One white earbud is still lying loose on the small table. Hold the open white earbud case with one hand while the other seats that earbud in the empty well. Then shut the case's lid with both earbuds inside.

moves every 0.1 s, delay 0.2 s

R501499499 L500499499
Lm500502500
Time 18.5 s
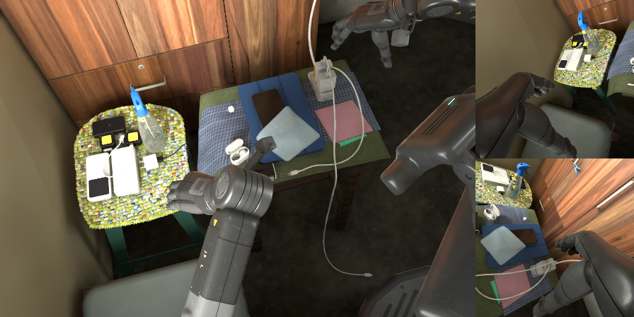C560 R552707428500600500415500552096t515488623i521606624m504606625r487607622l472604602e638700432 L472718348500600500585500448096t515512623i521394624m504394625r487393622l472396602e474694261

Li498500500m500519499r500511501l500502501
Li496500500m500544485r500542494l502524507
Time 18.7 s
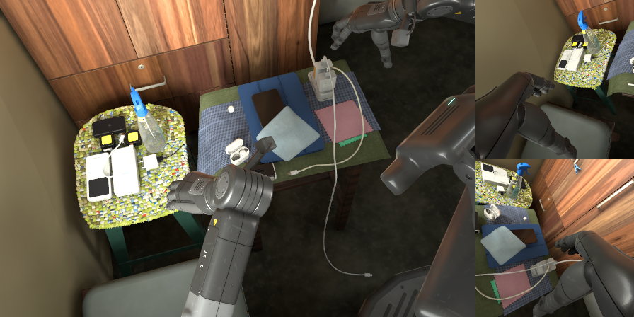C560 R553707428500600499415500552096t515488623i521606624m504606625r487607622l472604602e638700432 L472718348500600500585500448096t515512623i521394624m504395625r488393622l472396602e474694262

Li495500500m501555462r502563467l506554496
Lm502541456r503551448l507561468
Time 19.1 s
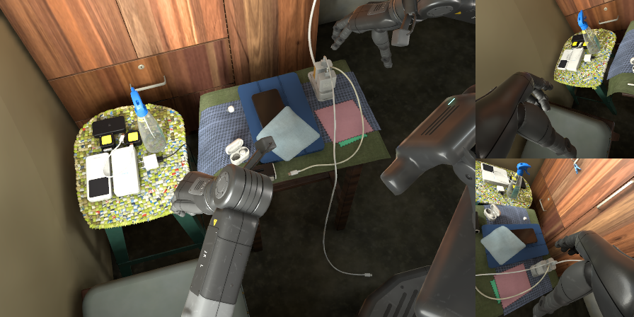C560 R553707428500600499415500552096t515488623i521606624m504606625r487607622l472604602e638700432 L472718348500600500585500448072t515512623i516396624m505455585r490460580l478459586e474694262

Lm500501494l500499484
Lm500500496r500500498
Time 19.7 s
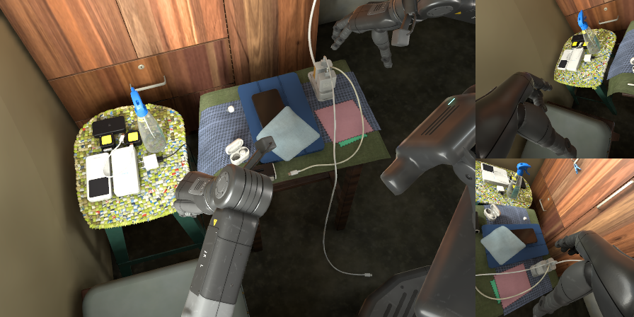C560 R553707428500600499415500552096t515488623i520606624m504594625r487599622l472602603e638700432 L472718348500600500585500448072t515512623i515394624m506456575r490460568l479461559e474694262

Rm502459456r503450448l507439468
Ri498500500m502483469r502477457l505462455 Lr500499499
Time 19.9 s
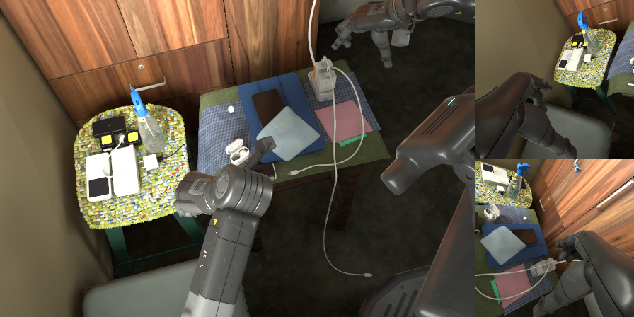C560 R553707428500600499415500552081t515488623i517606624m504561609r488562613l474576609e638700432 L472718348500600500585500448072t515512623i515394624m506456574r490461567l479461559e474694262

Rl501489465
Rm500499494l500500486
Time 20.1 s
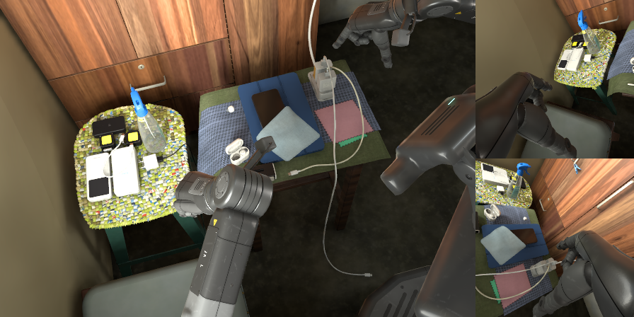C560 R553707428500600500415500552072t515488623i516605624m506544579r490540572l479538570e638700432 L472718348500600500585500448072t515512623i515394624m506456574r490460566l479461559e474694262

Rm500500496r500500498l500502495
R500498498r500500498l500501497
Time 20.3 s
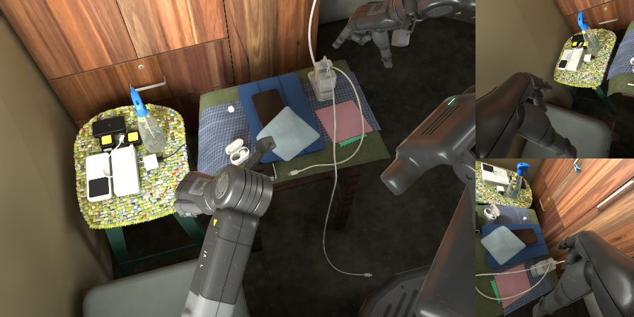C560 R553707428500600500415500552072t515488623i515605624m506543576r490539570l478538563e638700432 L472718348500600500585500448072t515512623i515394624m506456574r490460566l479461559e474694262

R499499496499500501500r500500498
R496501493496499501500r500500498l501500499
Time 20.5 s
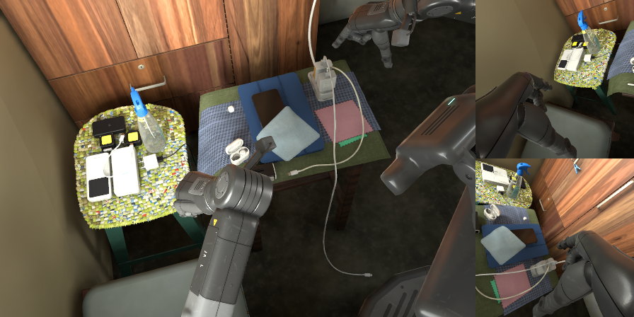C560 R553707427500600499415500552072t515488623i515605624m506544575r490539569l478539561e638700432 L472718348500600500585500448072t515512623i515394624m506456574r490460566l479461559e474694262

R494503490492498502500l501500499e499501500
R492503485489498503500e500499500
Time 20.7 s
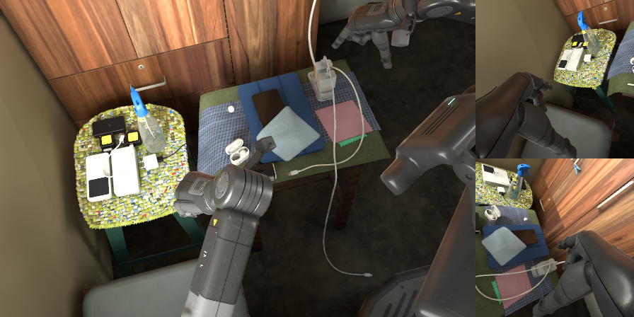C560 R551708426499600496414501551072t515488623i515605624m506544575r490539568l479539560e638700432 L472718348500600500585500448072t515512623i515394624m506456574r490460566l479461559e474694262

R491503481486498504500r500501499e501499499
R488502477482498504500e500500500 L501498499
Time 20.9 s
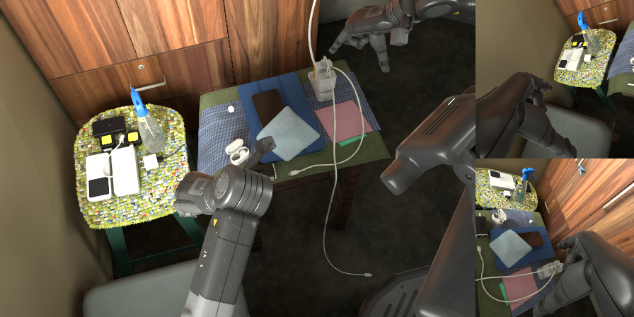C560 R549709423497599488414503550072t515488623i515605624m506544575r490539567l479539560e638700432 L471718348500600499585500448072t515512623i515394624m506456574r490460566l479461559e474694262

R486502473478499505500r500501499e500500500
R485500470475500505500e500500500
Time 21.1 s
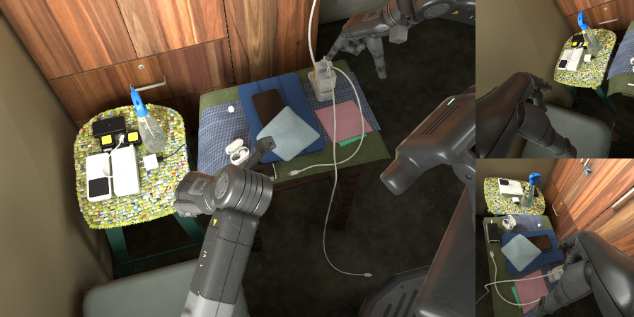C560 R546709417494596474413507548072t515488623i515605624m506544575r490540567l479539560e638700432 L472718348500600500585500448072t515512623i515394624m506456574r490460566l479461559e474694261

R485497468471501505500e501501500
R484491467467503506500e502500500
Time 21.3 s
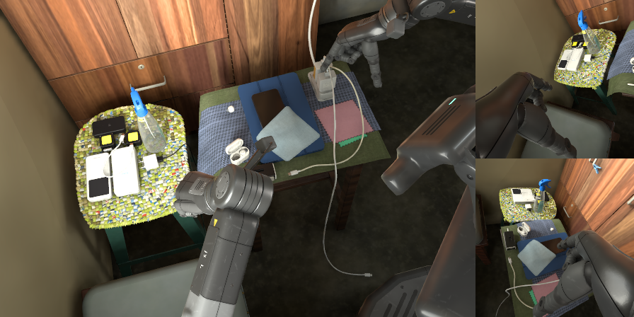C560 R543709411490590458412512547072t515488623i515605624m506544575r490540566l479539560e639700432 L472718348500600500585500448072t515512623i515394624m506456574r490460566l479461559e474694262

R483487469463505505500e502501500
R481480473459508504500e502500500
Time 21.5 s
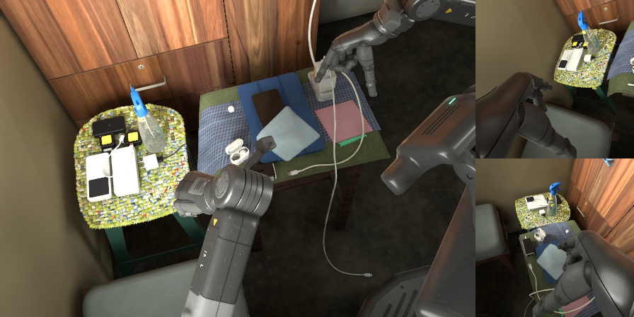C560 R540708405486581443413517545072t515488623i515605624m506544575r490540566l479539560e639700432 L472718348500600499585500448072t515512623i515394624m506456574r490460566l479461559e474694262

R480474479455511503500e502500499
R479471488452514502500e503500499
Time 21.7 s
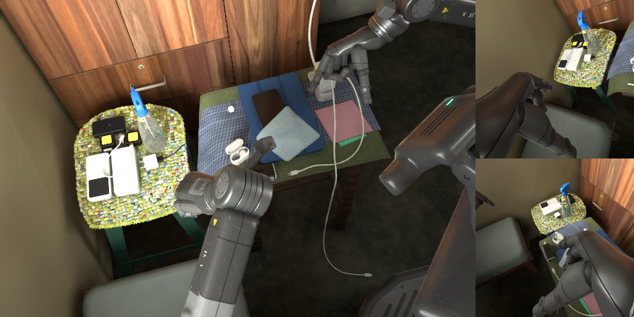C560 R535702398478555419415529543072t515488623i515605624m506544575r490540566l479539560e639700432 L472718348500600500585500448072t515512623i515394624m506456574r490460566l479461559e474694262

R477468500450516501500e503500499
R474469515446519499500e502500499
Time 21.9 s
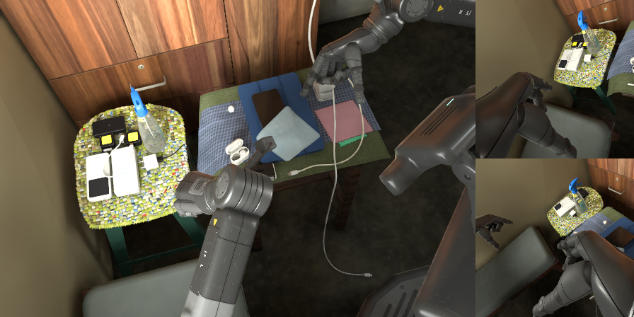C560 R530695396469525408418541539072t515488623i515605624m506544575r490540566l479539560e640699432 L472718348500600500585500448072t515512623i515394624m506456574r490460566l479461559e474694262

R472471531444523497500e502500499
R472479547443526495500e503500499
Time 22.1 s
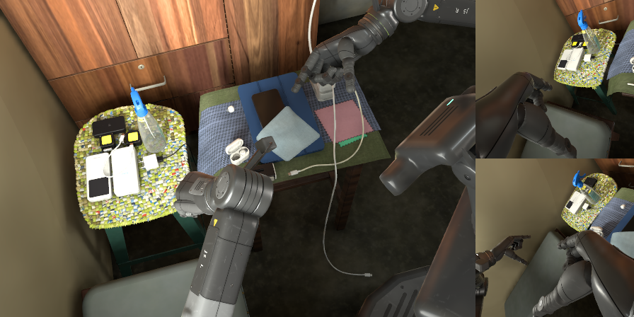C560 R524687400456490411423555532072t515488623i515605624m506544575r490540566l479539560e641699431 L472718348500600500585500448072t515512623i515394624m506456574r490460566l479461559e474694262

R474490562442528493500e503501499
R479503576442531492500e503500499
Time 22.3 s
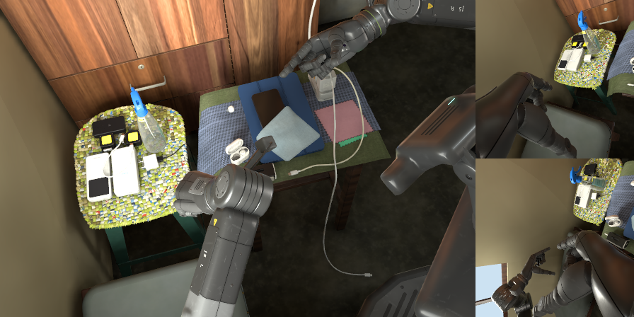C560 R518683412441459431429568521072t515488623i515605624m506544575r490540566l479539560e641699431 L472718348500600500585500448072t515512623i515394624m506456574r490460566l479461559e474694262

R485520584441533491500e503502499
R487530578442531492500e495505501
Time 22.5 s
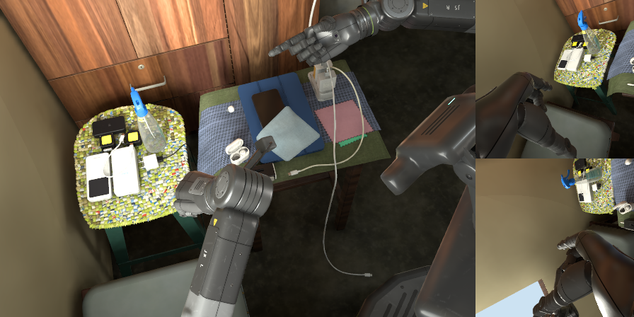C560 R514684430427441467436577505072t515488623i515605624m506544575r490540566l479539560e642699431 L472718348500600500585500448072t515512623i515394624m506456574r490460566l479461559e474694262

R481529553445524495500
R468523521446515499500
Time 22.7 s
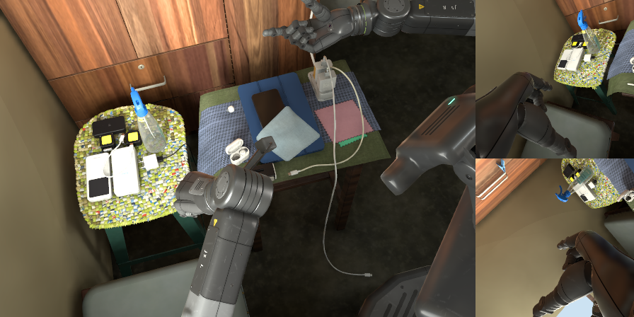C560 R511690447422438507438577487072t515488623i515605624m506544575r490540566l479539560e642700431 L472718348500600500585500448072t515512623i515394624m506456574r490460566l479461559e474694262

R456519493449508500500e453523506
R450520475451503497500e447521505
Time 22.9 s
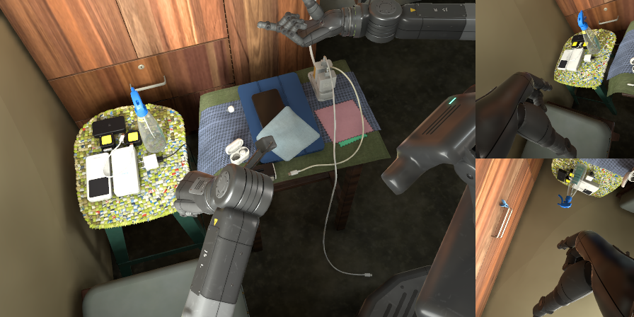C560 R504696451424446537435567465072t515488623i515605624m506544575r490540566l479539560e636703432 L472718348500600500585500448072t515512623i515394624m506456574r490460566l479461559e474694261

R450522461454499492500e445515502
R452524450456497488500
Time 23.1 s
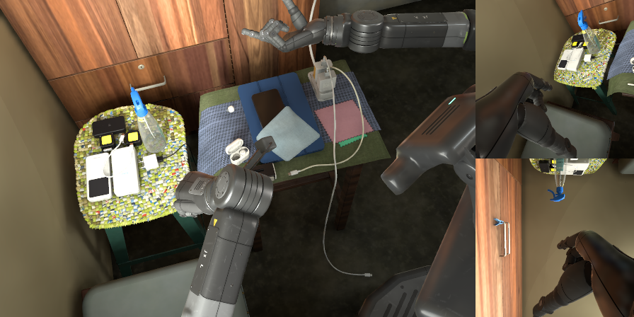C560 R497699449425457550434557451072t515488623i515605624m506544575r490540566l479539560e626707433 L471718348500600499585500448072t515512623i515394624m506456574r490460566l479461559e474694262

R460525453455500485500
R475527473452507482500
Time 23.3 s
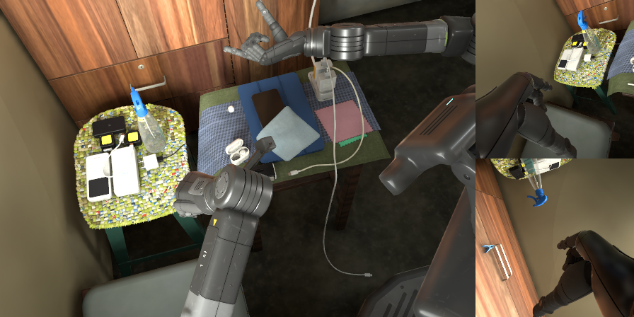C560 R486706441422480559439543434072t515488623i515606624m506544575r490540566l479539560e615710434 L471718348500600500585500448072t515512623i515394624m506456574r490460566l479461559e474694262

R491527497449516480500
R503523510450521480500
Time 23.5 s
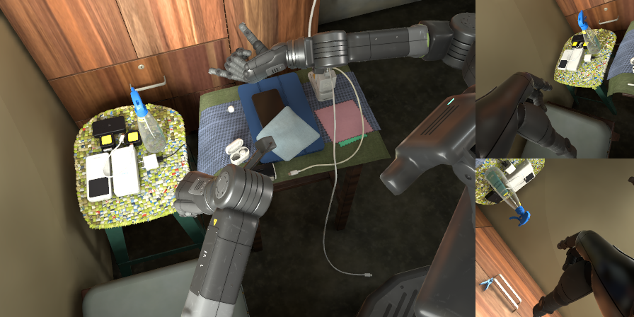C560 R480715434426518565438521424072t515488623i515606624m506544575r490540566l479539560e606710433 L471718348500600500585500448072t515512623i515394624m506456574r490460566l479461559e474694262

R510521508452522480500
R514518504456521481500e485504496
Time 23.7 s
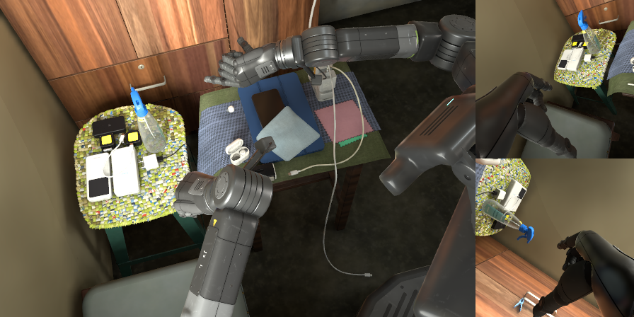C560 R481721437441550563428503430072t515488623i515606624m506544575r490540566l479539560e602710433 L472718348500600500585500448072t515512623i515394624m506456574r490460566l479461559e474694262

R516515501462519482500e487505496
R518514499467518483500e489505496
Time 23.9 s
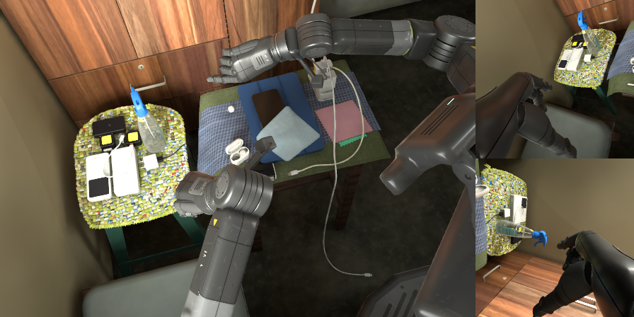C560 R484724437453569555421494439072t515488623i515606624m506544575r490540566l479539560e599710432 L472718348500600500585500448072t515512623i515394624m506456574r490460566l479461559e474694262

R519509498471516484500e491503497
R518507496475514485500e492503497
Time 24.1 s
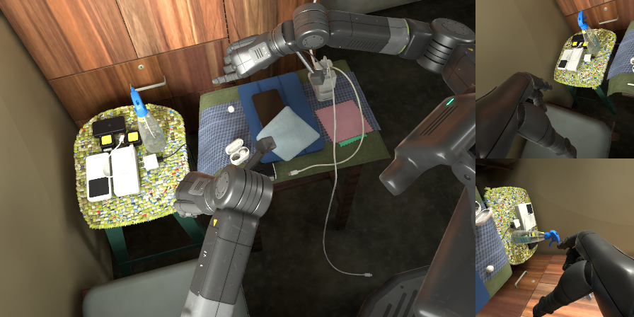C560 R488728436467585541413490451072t515488623i515606624m506544575r490540566l479539560e597711432 L472718348500600500585500448072t515512623i515394624m506456574r490460566l479461559e474694262

R517505495478511487500e492502497
R515502494481509488500e493502497
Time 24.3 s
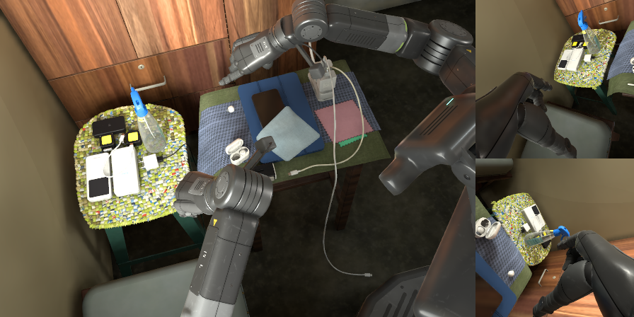C560 R492730435480594527408491462072t515488623i515606624m506544575r490540566l479539560e596712431 L472718348500600500585500448072t515512623i515394624m506456574r490460566l479461559e474694262

R513500495485508490500e494502497
R510500495488506492500
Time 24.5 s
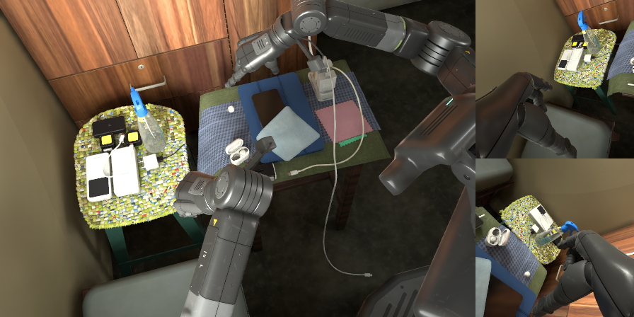C560 R496732433491599511404494471072t515488623i515606624m506544575r490540566l479539560e595712431 L472718348500600500585500448072t515512623i515394624m506456574r490460566l479461559e474694262

R507500496491504494500
R505499497494503496500
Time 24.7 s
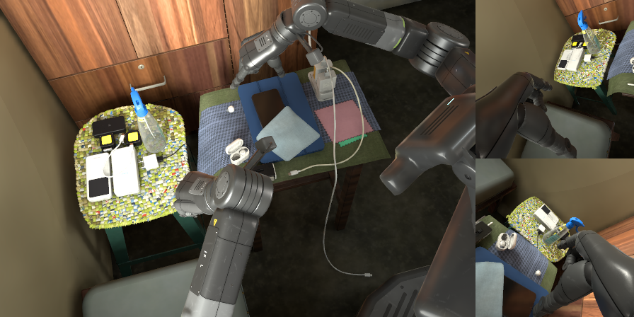C560 R498732432495600505403496474072t515488623i515606624m506544575r490540566l479539560e595713430 L472718348500600500585500448072t515512623i515394624m506456574r490460566l479461559e474694262

R503498498
hold
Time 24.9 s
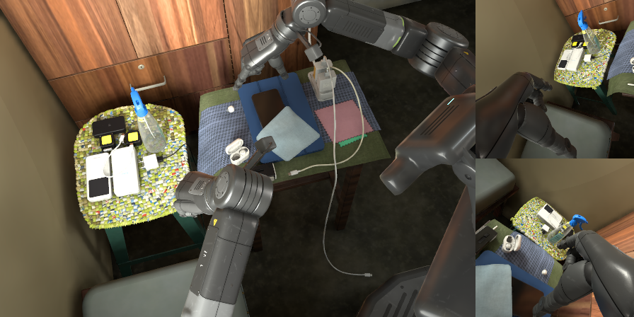C560 R499732431498600500403498477072t515488623i515606624m506544575r490540566l479539560e594712430 L472718348500600500585500448072t515512623i515394624m506456574r490460566l479461559e474694262

R501498499500500500500
hold
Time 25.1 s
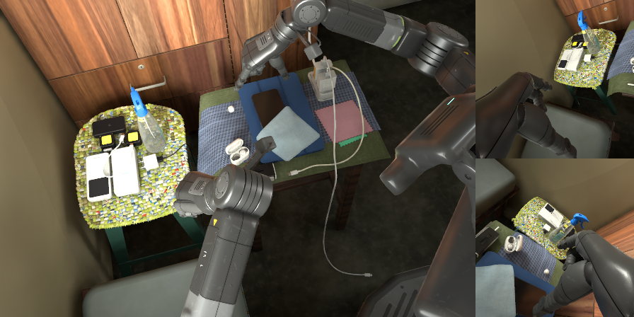C560 R499732431498600500403498477072t515488623i515606624m506544575r490540566l479539560e594712430 L472718348500600500585500448072t515512623i515394624m506456574r490460566l479461559e474694262

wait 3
R501498498
R501497498
hold
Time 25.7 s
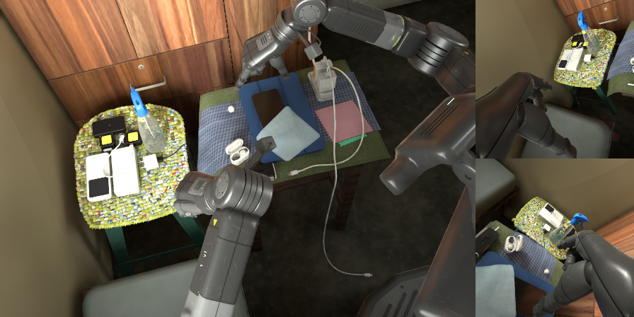C560 R499732431498600500403498477072t515488623i515606624m506544575r490540566l479539560e594712430 L472718348500600500585500448072t515512623i515394624m506456574r490460566l479461559e474694262

hold
hold
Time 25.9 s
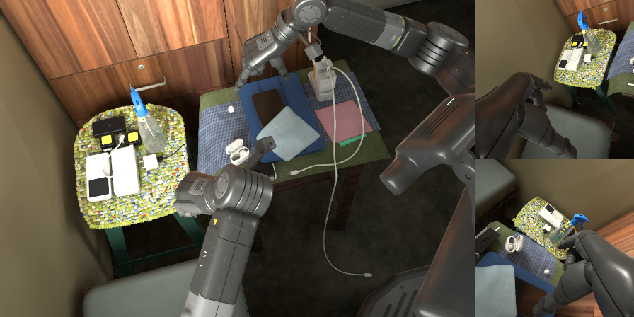C560 R499731431498600500403498477072t515488623i515606624m506544575r490540566l479539560e594712431 L472718348500600500585500448072t515512623i515394624m506456574r490460566l479461559e474694262

R500503499e494509497 L500502499e500515505
R500511499500500499500e489525495 L500511500e500543514
R500519499e485539495 L500519500500500499500e500565524
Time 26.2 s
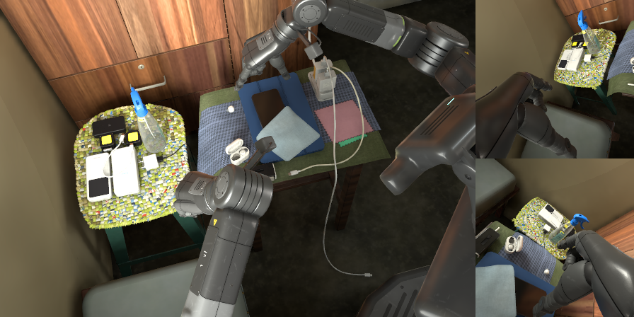C560 R499731431498600500403498477072t515488623i515606624m506544575r490540566l479539560e594713430 L472718348500600500585500448072t515512623i515394624m506456574r490460566l479461559e474695262

R499516500e485539496 L500517500e502567529
R501503500e488526496 L501503499500500501500e506551529
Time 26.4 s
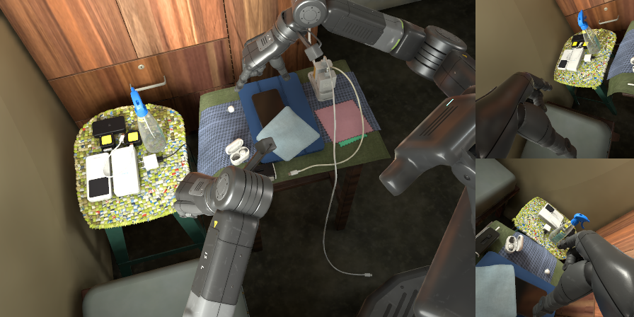C560 R499736431499600499403499477072t515488623i515606624m506544575r490540566l479539560e592721429 L472722348501600500585499448072t515512623i515394624m506456574r490460566l479461559e474708266

R502492498501500501500e492511496 L502494498e507528520
hold
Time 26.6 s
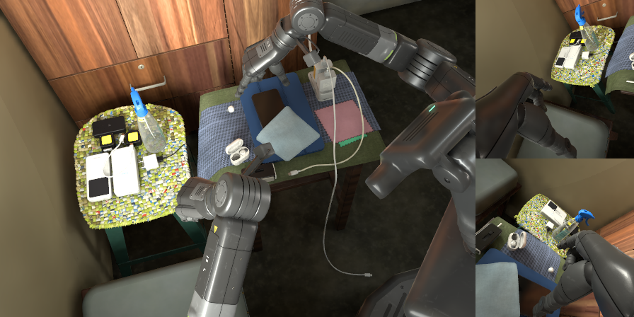C560 R499739431499600499403499477072t515488623i515606624m506544575r490540566l479539560e589727429 L471725348502600500585498448072t515512623i515394624m506456574r490460566l479461559e475720272

R501498498
hold
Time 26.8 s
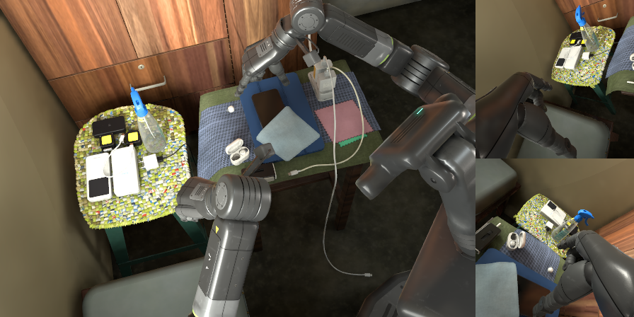C560 R499736431498600500403498477072t515488623i515606624m506544575r490540566l479539560e589727428 L472723348500600500585500448072t515512623i515394624m506456574r490460566l479461559e476722274

hold
R497499501t500503501i500497501 L500501506502501498500t500497501i500503501e499498498
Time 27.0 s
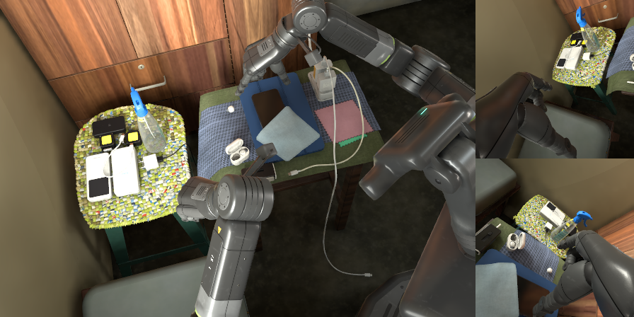C560 R500736431499600500403499477072t515488623i515606624m506544575r490540566l479539560e589728428 L472723347500600500585500448072t515512623i515394624m506456574r490460566l479461559e476722274

R493499503t500508502i500492502 L499502513505502495500t500491502i500508502e498495496
R486499506t500511501i500489501 L496505524509504492500t500489501i500511501e497494495
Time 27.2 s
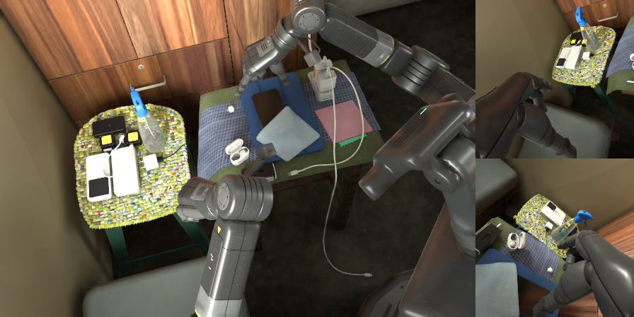C560 R499737431499600500403499477072t515488623i515605624m506544575r490540566l479539560e588727428 L472723348500600500585500448072t515512623i515395624m506456574r490460566l479461559e476721274

R482500508t500512500i500487500 L494507532512506489500t500489500i500513500
R480503509t500510500i500489500 L493508536513506487500t500490500i500511500e503509507
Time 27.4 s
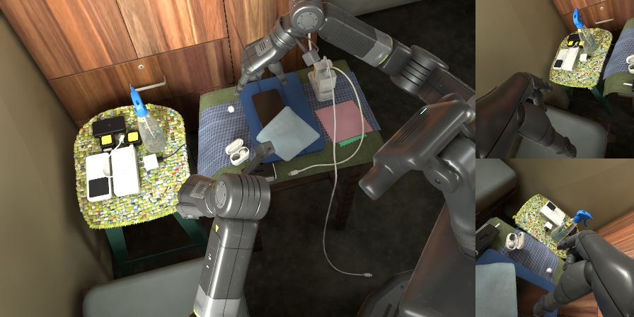C560 R496737433499600500403499477060t515495625i515597626m506544575r490540566l479539560e586727428 L471725353506600505584497445060t515504625i515403626m506456574r490460566l479461559e475720273

R480505509t500511500i500488500 L493509537514506487500t500489500i500512500
R481508508500500501500t500513500i500487500 L492511537514506488500t500487500i500513500
